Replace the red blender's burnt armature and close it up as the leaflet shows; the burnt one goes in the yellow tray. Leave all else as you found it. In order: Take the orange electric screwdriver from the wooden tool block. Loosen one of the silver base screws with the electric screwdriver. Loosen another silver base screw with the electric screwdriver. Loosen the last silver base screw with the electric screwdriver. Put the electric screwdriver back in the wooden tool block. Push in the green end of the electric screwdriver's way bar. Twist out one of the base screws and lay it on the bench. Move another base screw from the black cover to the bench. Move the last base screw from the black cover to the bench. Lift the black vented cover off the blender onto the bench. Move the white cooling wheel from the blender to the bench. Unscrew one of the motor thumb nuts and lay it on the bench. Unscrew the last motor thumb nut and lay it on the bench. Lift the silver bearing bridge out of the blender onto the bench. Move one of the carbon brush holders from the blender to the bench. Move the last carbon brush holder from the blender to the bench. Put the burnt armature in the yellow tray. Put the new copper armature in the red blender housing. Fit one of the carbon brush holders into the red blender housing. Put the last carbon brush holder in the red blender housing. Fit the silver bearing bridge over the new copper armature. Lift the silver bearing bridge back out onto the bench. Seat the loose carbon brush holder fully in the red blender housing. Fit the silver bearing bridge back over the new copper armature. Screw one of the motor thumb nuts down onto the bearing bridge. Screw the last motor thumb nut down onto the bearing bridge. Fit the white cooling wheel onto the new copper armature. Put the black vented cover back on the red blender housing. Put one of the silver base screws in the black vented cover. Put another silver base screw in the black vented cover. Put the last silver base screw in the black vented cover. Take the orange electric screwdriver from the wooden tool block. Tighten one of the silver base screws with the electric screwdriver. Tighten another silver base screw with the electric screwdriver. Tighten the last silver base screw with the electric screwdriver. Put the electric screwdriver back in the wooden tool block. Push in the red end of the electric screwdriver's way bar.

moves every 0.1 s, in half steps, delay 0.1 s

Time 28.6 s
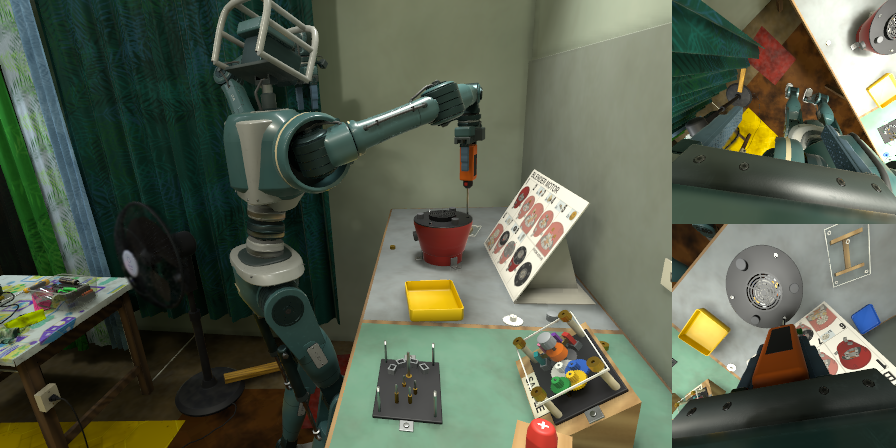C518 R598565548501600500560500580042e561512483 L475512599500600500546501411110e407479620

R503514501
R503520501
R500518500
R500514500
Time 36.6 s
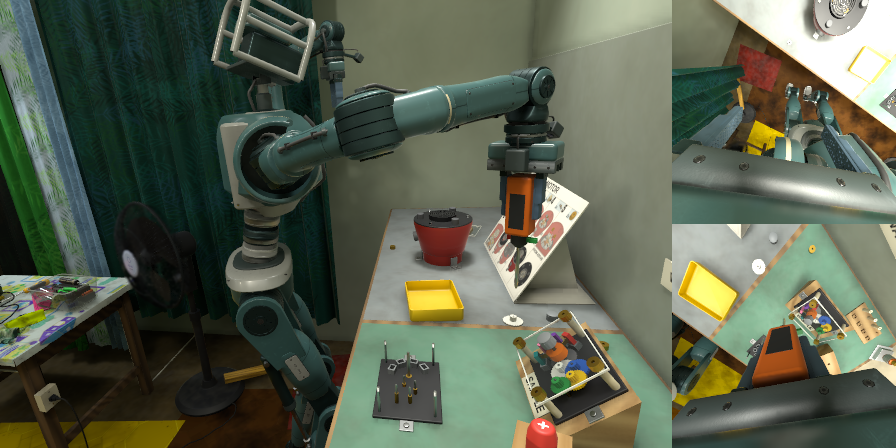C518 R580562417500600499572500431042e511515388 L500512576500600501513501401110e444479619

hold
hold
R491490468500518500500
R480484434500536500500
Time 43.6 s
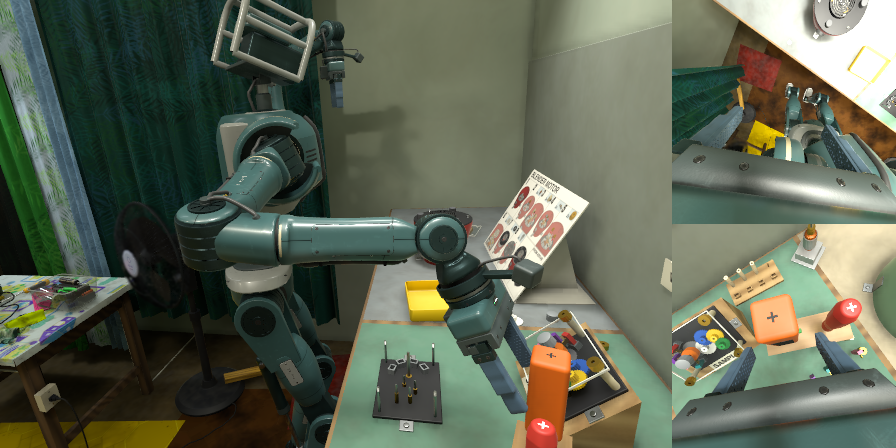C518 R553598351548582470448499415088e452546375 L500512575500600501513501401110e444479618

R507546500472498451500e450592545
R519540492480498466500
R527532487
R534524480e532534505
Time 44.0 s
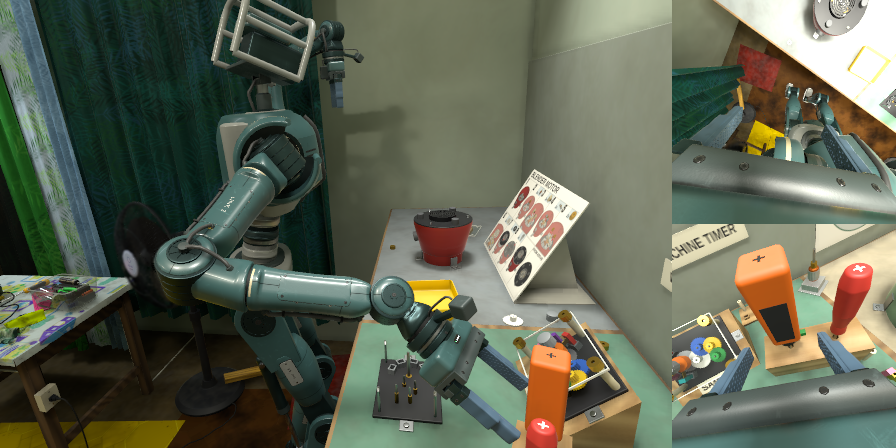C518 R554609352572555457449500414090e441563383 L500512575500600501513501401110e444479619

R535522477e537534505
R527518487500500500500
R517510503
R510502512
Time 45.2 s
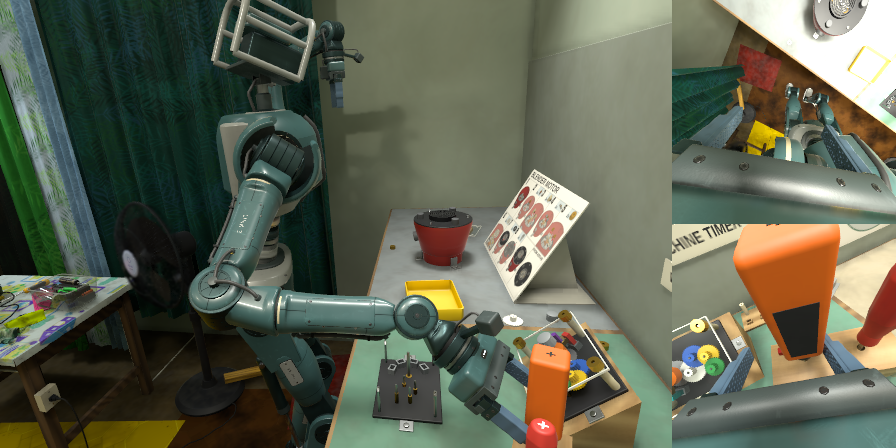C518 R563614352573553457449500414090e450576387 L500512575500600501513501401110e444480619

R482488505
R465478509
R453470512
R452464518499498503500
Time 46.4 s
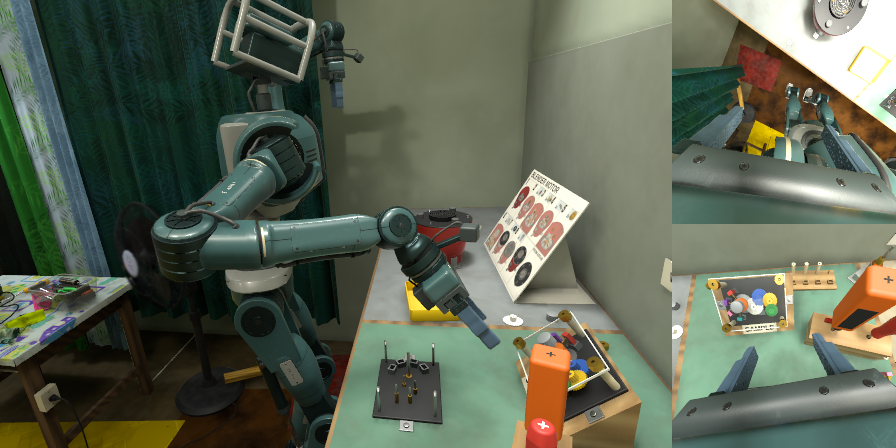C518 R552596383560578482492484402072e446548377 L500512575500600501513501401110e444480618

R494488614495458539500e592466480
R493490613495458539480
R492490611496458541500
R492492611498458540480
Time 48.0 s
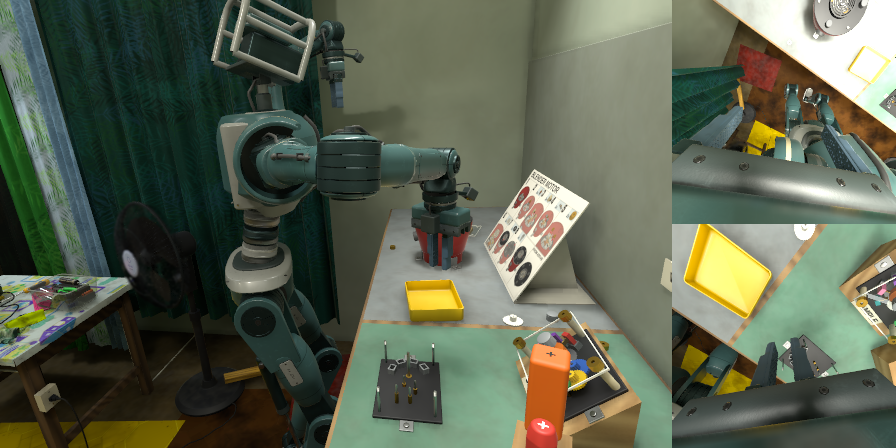C518 R549594439500600500567500426020e503527381 L500512575500600501513501401110e444480618

B503508525
B504513539
B505517552
B506520562
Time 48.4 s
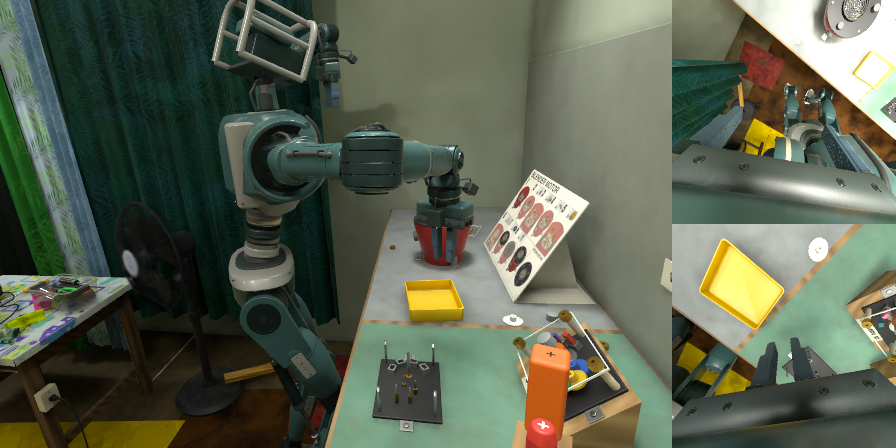C518 R555594452500600500573500432020e512527388 L495512583500600501521501402110e437480621

B507522569
B507524575
B507525577
B507525578
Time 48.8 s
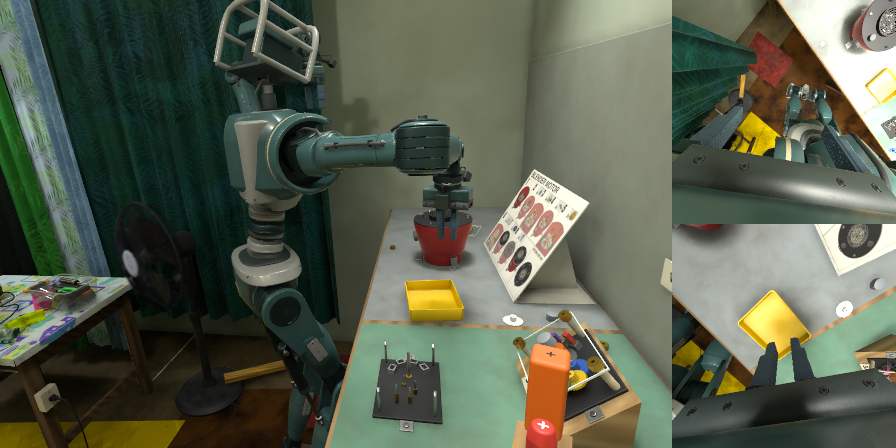C518 R565594484500600500586500448020e534527412 L479512601500600500541501409110e415480626

B507525576
B506523571
B506521563
B505517554
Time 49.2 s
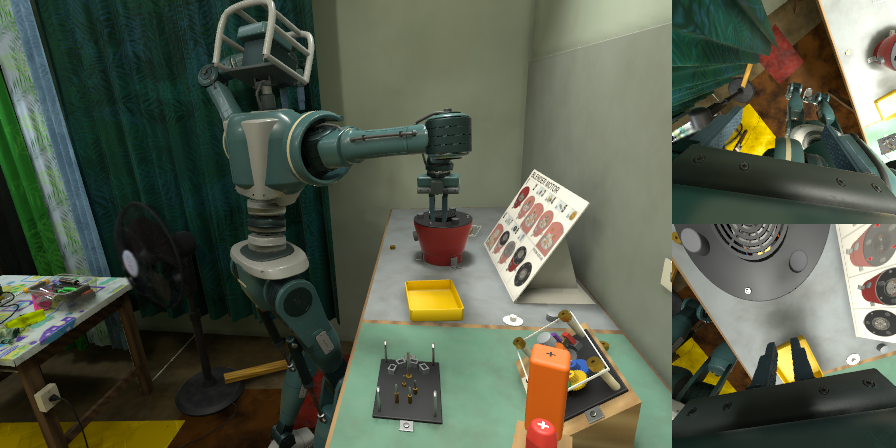C518 R567594521500600500595500468020e554527444 L458512616500600500559500420110e391480627

B504513543
B503509530
B502505516
R500500500
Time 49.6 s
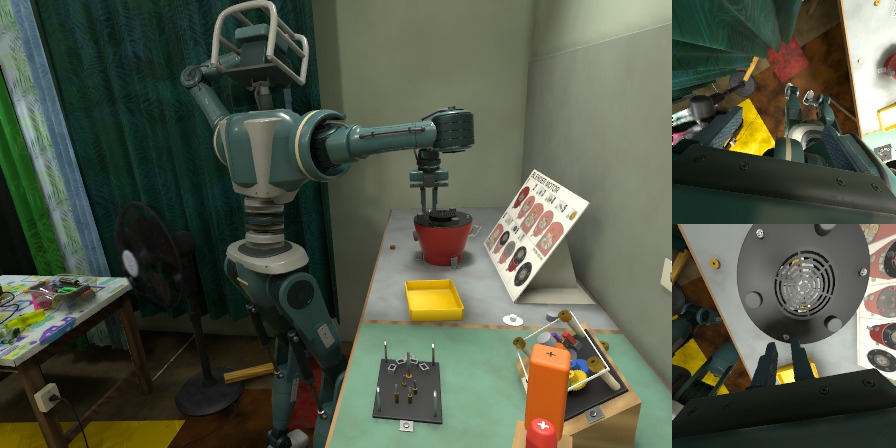C518 R565594540500600500598500479020e562527465 L446512622500600500568500427110e376480624

hold
hold
hold
hold
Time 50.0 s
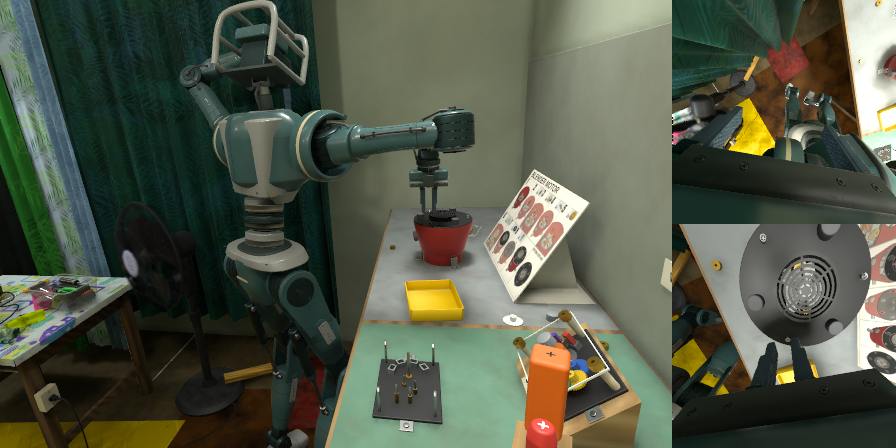C518 R566594540500600500598500479020e562527466 L446512622499600500568501427110e375480624

R502506496500510500500
R503514493500520500500
R502518492500526500500
R501518494500524500500
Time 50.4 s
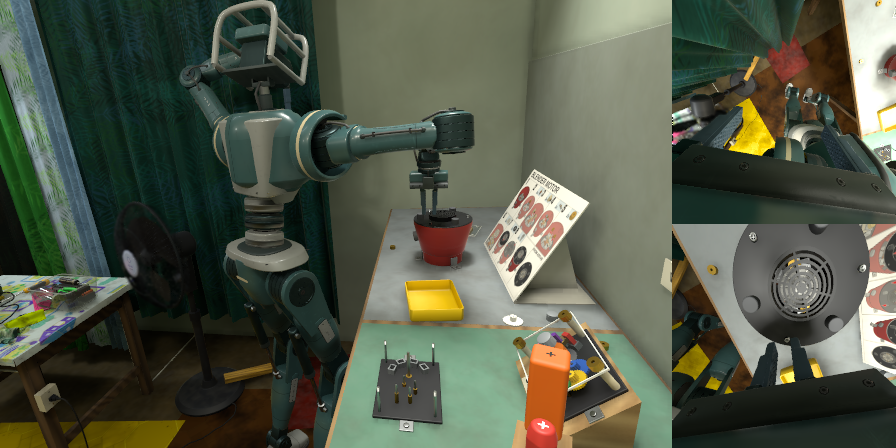C518 R566596539500600500596500470020e562527465 L446512622499600500568501427110e375480624

R502510499500516500500
hold
R500500500
hold
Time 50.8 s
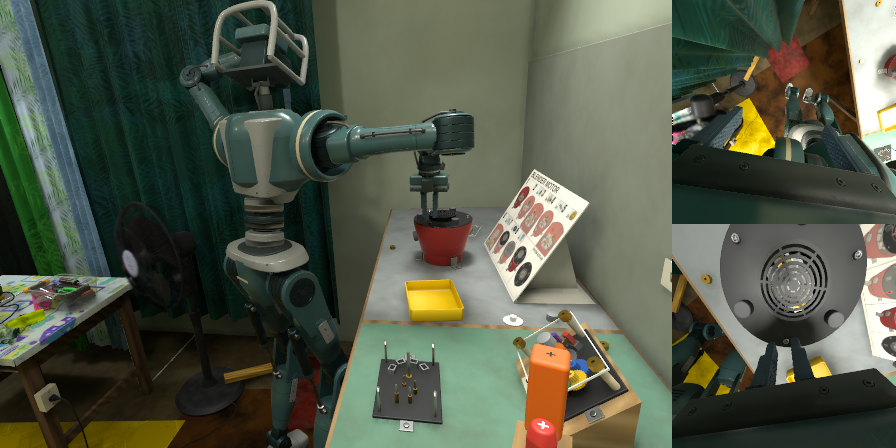C518 R566597539500600500592500461020e562528465 L446512622499600500568501427110e375480624

R499502498
R501514497
R502526496
R502528496
R499522498
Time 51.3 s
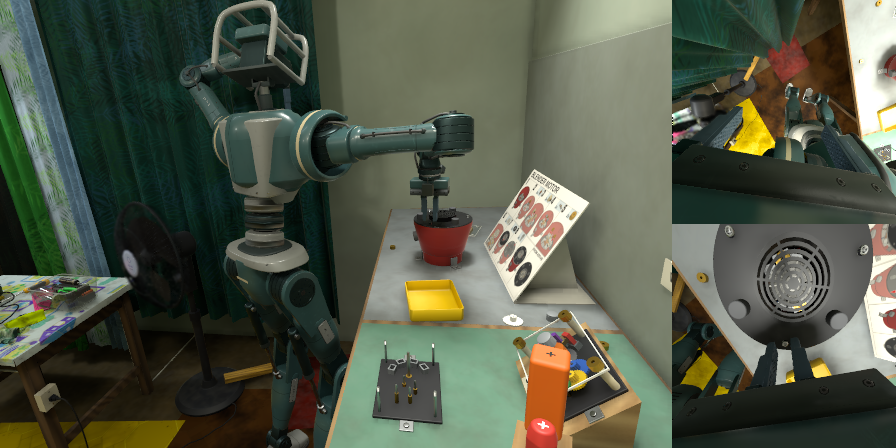C518 R566601538500600500592500461020e562529465 L446512622499600500568501427110e375480624

hold
R500504500
hold
R500500500500500500480
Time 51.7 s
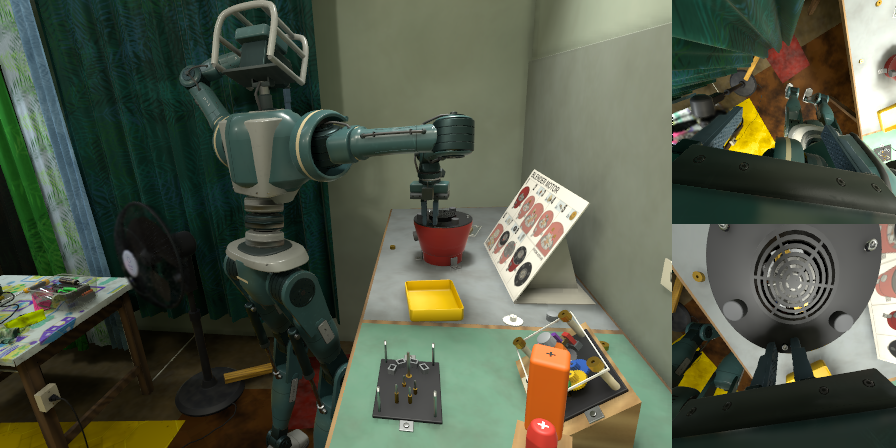C518 R566603538500600500592500461020e562529465 L446512622499600500568501427110e375480624

hold
hold
hold
hold
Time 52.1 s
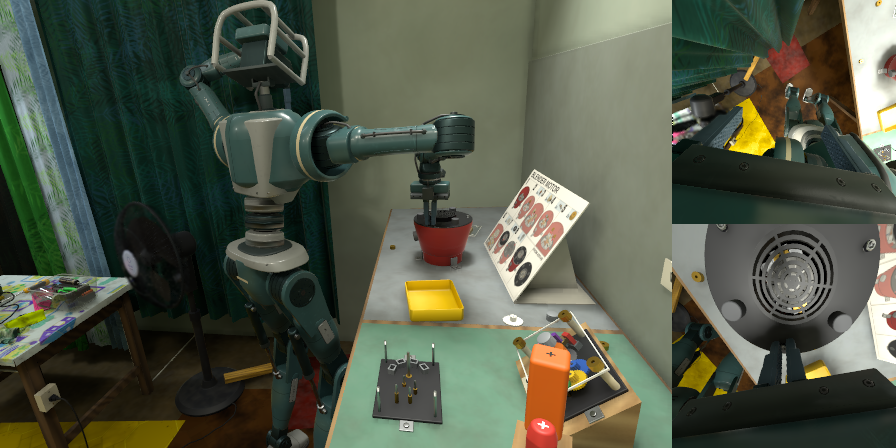C518 R566603538500600500592500461008e562529465 L446512622499600500568501427110e375480624

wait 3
R498496501500484500500
R498492501500470500500
R498486501501462502500
R498482501501462502500
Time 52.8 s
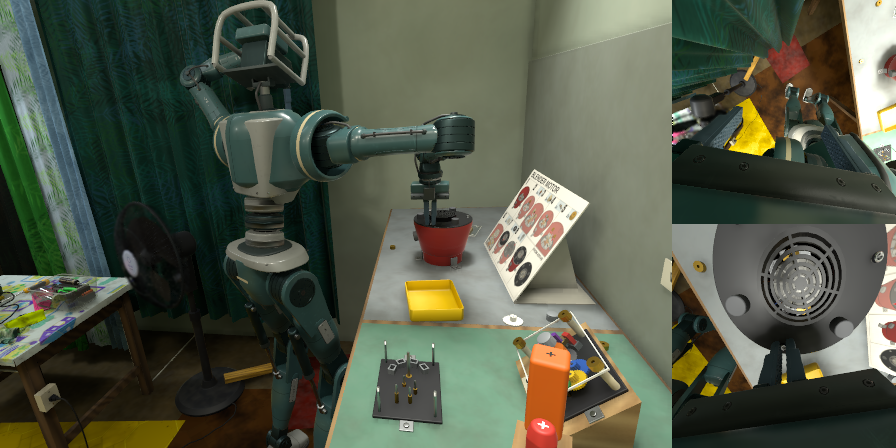C518 R566603538500600500597500475008e562530465 L447512622499600500568501427110e375480624

R498478501500466500500
R498472501499468498500
R492464496502478499500
R483462489502486499500
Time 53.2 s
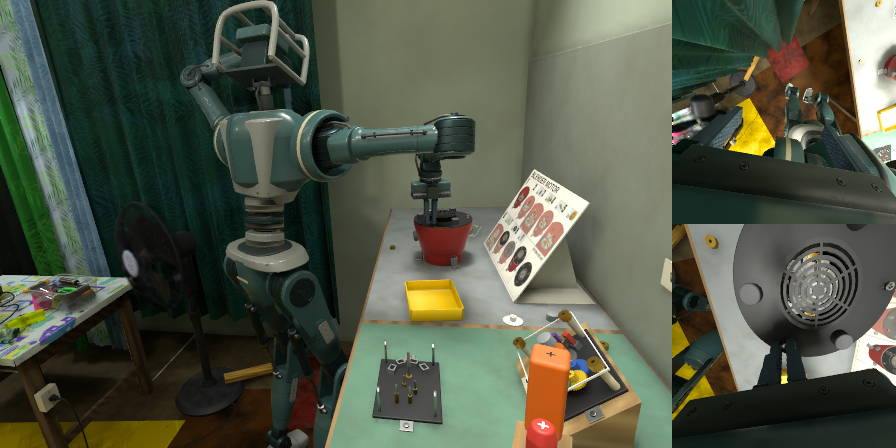C518 R566602538500600499600500499005e562530465 L447512622499600500568501427110e375480624

R464494471500490500500
R463518469498490501500
R478516481
hold
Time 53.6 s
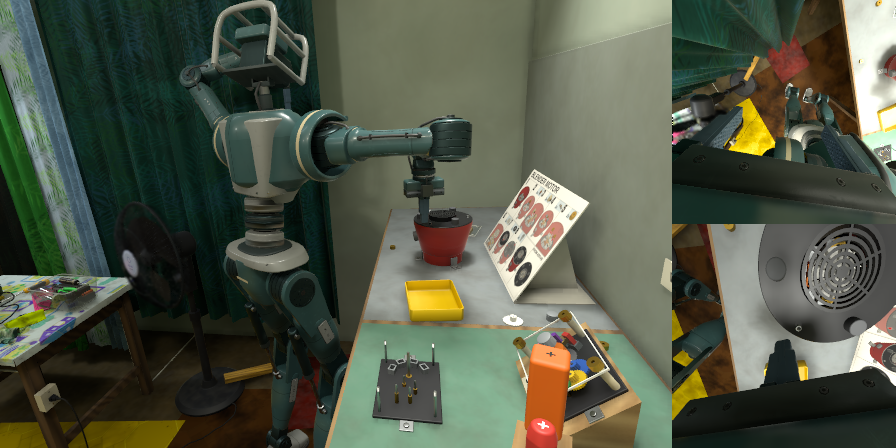C518 R560600533500600500600500506000e559530460 L446512622499600500568501427110e375479624

hold
R512488511500526500510
R523478521500552500520
R530484528500562500500
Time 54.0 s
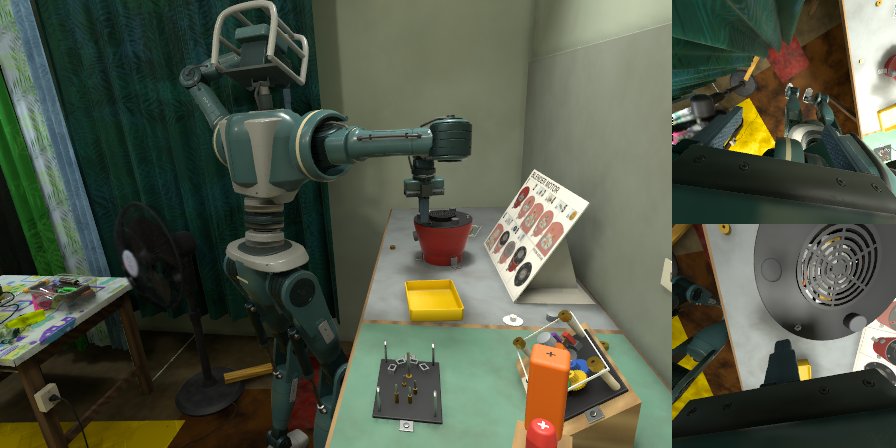C518 R561598534500600500600500494000e559531460 L446512622499600500568501427110e375480624

R528498527500558500500
R519504518500536500500
R507502507500514500500
hold
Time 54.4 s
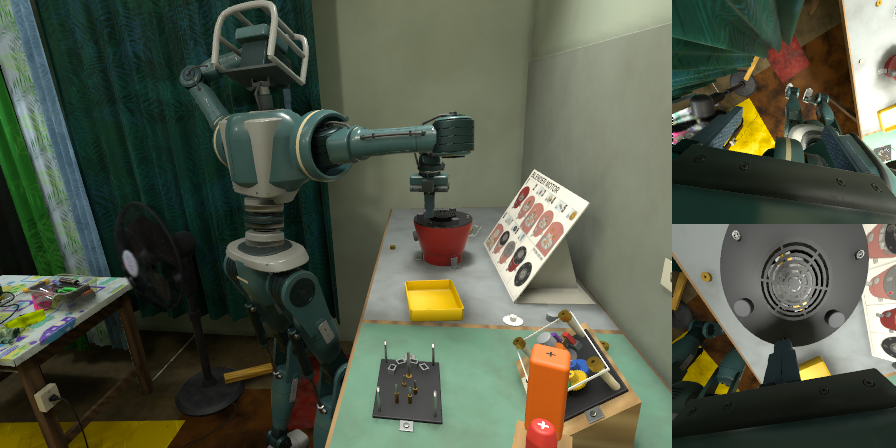C518 R566598538499600500592500462004e562529465 L446512622499600500568501427110e375480624

hold
hold
hold
R501522497
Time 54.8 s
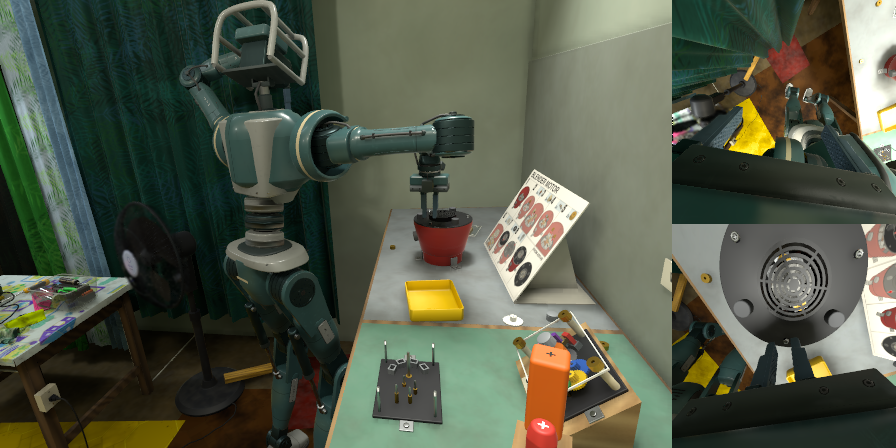C518 R566598538500600500592500461020e562529465 L446512622499600500568501427110e375480624

R502540496502500499480
R502532496
hold
hold
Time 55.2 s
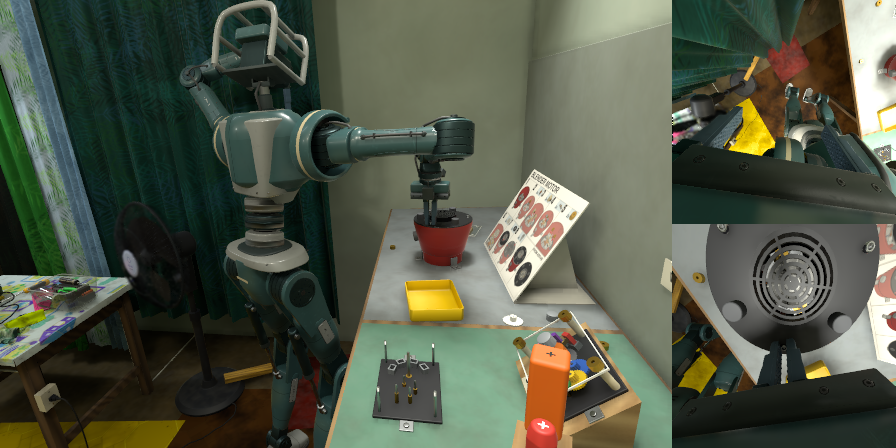C518 R566603538500600501592500461009e562531465 L446512622499600500568501427110e375480624

hold
hold
R500500500498450501500
R500500500498402501500e501492502
R500500500500382500500
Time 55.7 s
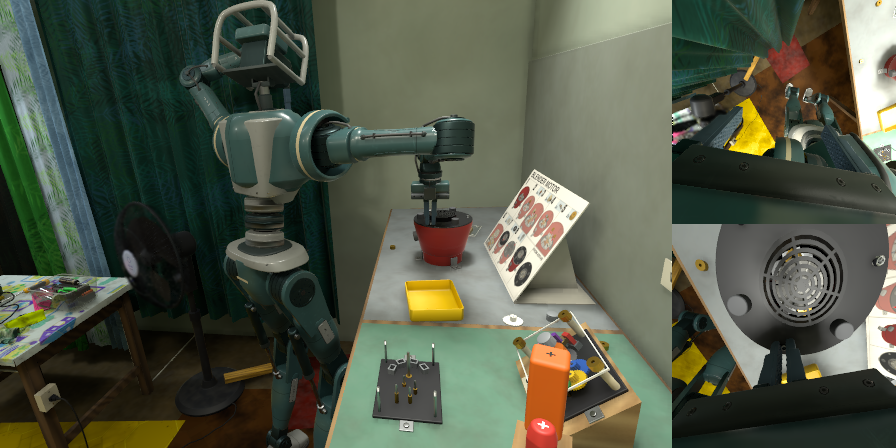C518 R566603538500600500599500484008e562531465 L446512622499600500568501427110e375480624

R500500500500382500500
R500500500500378500500
R500500500500378500500
R500500500500378500500e500496500
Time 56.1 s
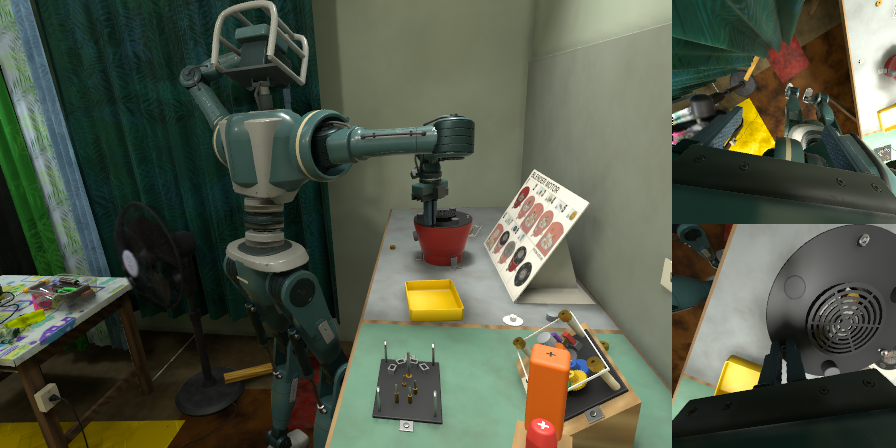C518 R566603538500600500576500564008e562530465 L446512622499600500568501427110e375480624

R500500500500386500500
R500498500500428500500
R500498500500472500500
hold
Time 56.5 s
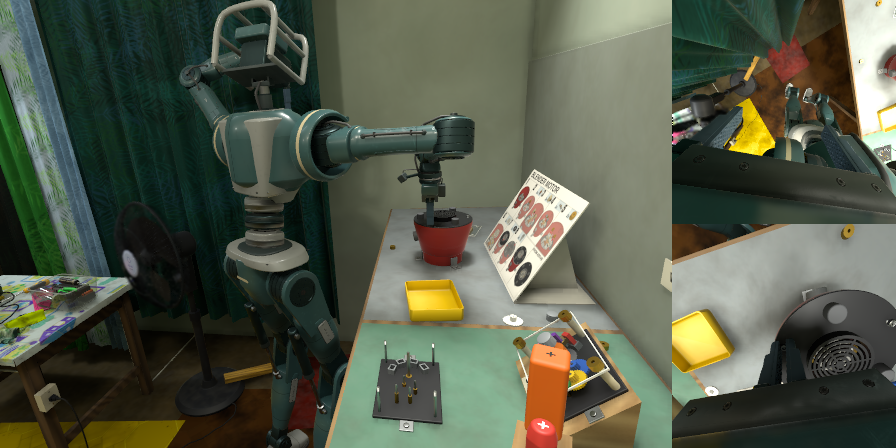C518 R566603538500600500522500597008e562530465 L446512622499600500568501427110e375479624

hold
hold
R500500500500500500510
R500502500500500500508
hold
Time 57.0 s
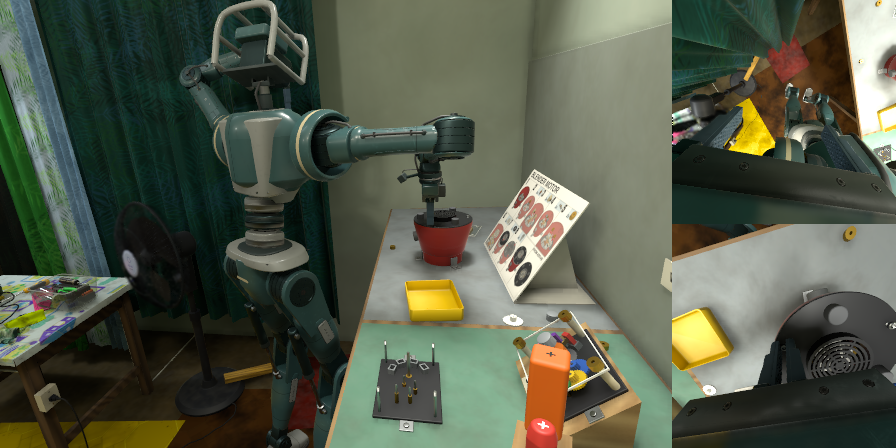C518 R566603538500600500521500598012e562530465 L446512622499600500568501427110e375479624

hold
R500500500500508500500
R500500500500548500500
R500500500500594500500
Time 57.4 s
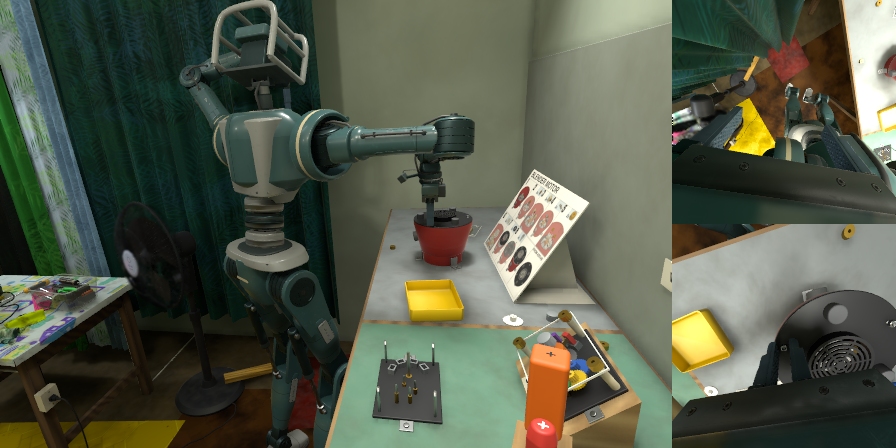C518 R566603538500600500527500596016e562530465 L446512622499600500568501427110e375479624

R500500500500616500500e499496498
R500500500500622500500
R500498500500622500500
R500500500500622500500
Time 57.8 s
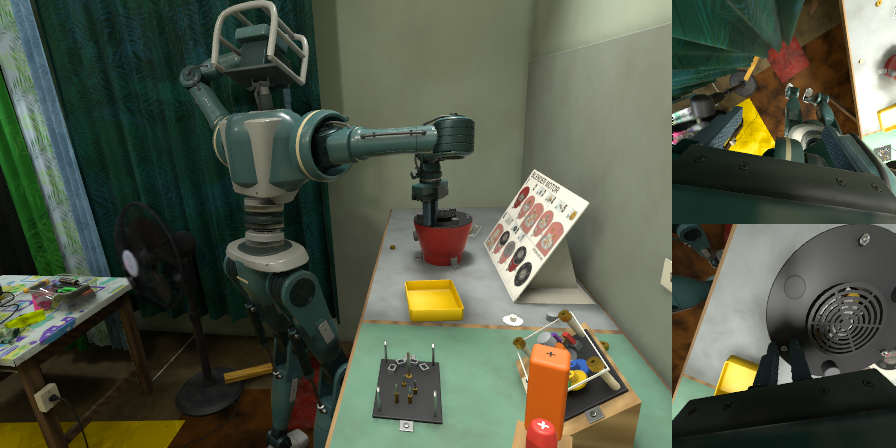C518 R566603538500600500589500546016e562530465 L446512622499600500568501427110e375480624

R500500500500620500500e499496498
R500500500500620500500
R500500500499620498500
R500500500499620498500
